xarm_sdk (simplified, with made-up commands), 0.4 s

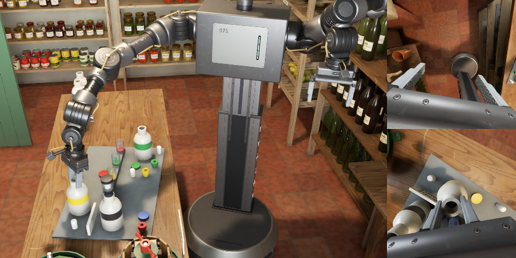R 652 -504 155, 12 -8 -99, -53 -85 1, 38. L 432 343 503, 0 0 -100, 0 -100 0, 110. Base. Camera 1708 202 1187, -81 -20 -55, -24 97 1
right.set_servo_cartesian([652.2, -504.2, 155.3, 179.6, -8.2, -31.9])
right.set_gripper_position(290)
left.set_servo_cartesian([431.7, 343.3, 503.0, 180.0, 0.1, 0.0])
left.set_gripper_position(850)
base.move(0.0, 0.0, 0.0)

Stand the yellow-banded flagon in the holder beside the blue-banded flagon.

right.set_servo_cartesian([580.3, -540.5, 196.3, 179.9, -8.5, -32.0])
right.set_gripper_position(191)
left.set_servo_cartesian([429.8, 343.5, 503.8, 180.0, 0.0, 0.0])
base.move(0.1, 0.0, 0.0)
